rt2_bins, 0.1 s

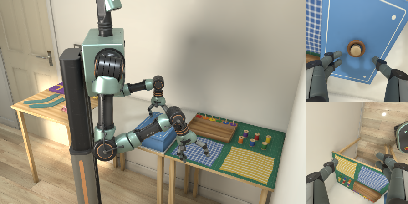R 434 -270 1032, 42 0 -91, -85 34 -40, 92, tips 0 -55 146, 12 54 147, -12 54 147. L 323 270 946, 1 3 -100, -94 33 0, 73, tips 0 46 146, 12 -44 146, -12 -45 146. Base. Camera 148 -1288 1819, 8 89 -44, 100 -9 0

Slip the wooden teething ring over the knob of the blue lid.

0 128 128 128 128 128 128 69 128 128 128 128 128 128 128 128 128 130 139 131 129 127 128 105 128 128 128 128 128 128 128 128 128 128 128 128
